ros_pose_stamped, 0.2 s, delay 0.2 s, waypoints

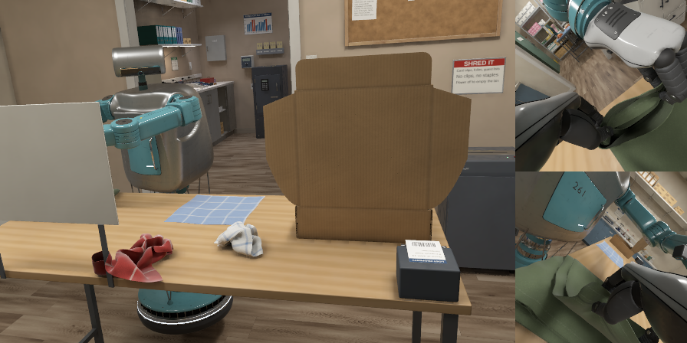R 449 -122 93, -8 14 -99, -39 91 16, 1, tips 15 42 122, 21 57 126, 6 59 126. L 565 -72 94, -7 14 -99, -44 89 16, 0, tips 23 -44 122, 20 -59 126, 6 -52 124. Base. Camera 1323 1465 536, -78 -57 -27, -57 82 -7
right_pose: {position: {x: 0.4487, y: -0.1222, z: 0.0935}, orientation: {x: 0.200, y: -0.976, z: -0.079, w: 0.024}}
right_gripper: {position: 0.0015}
right_thumb: {thumb_x: 0.0145, thumb_y: 0.0416, thumb_z: 0.1225}
right_index: {index_x: 0.0215, index_y: 0.0572, index_z: 0.1255}
right_middle: {middle_x: 0.0056, middle_y: 0.0589, middle_z: 0.1263}
left_pose: {position: {x: 0.5647, y: -0.0723, z: 0.0939}, orientation: {x: 0.226, y: -0.971, z: -0.078, w: 0.020}}
left_gripper: {position: 0.0000}
left_thumb: {thumb_x: 0.0231, thumb_y: -0.0444, thumb_z: 0.1221}
left_index: {index_x: 0.0202, index_y: -0.0593, index_z: 0.1260}
left_middle: {middle_x: 0.0058, middle_y: -0.0523, middle_z: 0.1241}
base: {forward: 0.0000, left: 0.0000, turn_left: 0.000}

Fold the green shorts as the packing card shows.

right_pose: {position: {x: 0.4511, y: -0.1274, z: 0.0854}, orientation: {x: 0.200, y: -0.976, z: -0.082, w: 0.021}}
right_gripper: {position: 0.0000}
right_thumb: {thumb_x: 0.0201, thumb_y: 0.0732, thumb_z: 0.1054}
right_index: {index_x: 0.0192, index_y: 0.0314, index_z: 0.1125}
right_middle: {middle_x: 0.0052, middle_y: 0.0439, middle_z: 0.1187}
left_pose: {position: {x: 0.5656, y: -0.0758, z: 0.0858}, orientation: {x: 0.226, y: -0.971, z: -0.077, w: 0.019}}
left_thumb: {thumb_x: 0.0202, thumb_y: -0.0734, thumb_z: 0.1056}
left_index: {index_x: 0.0196, index_y: -0.0322, index_z: 0.1128}
left_middle: {middle_x: 0.0044, middle_y: -0.0437, middle_z: 0.1190}
base: {forward: -0.0004, left: 0.0003, turn_left: 0.000}
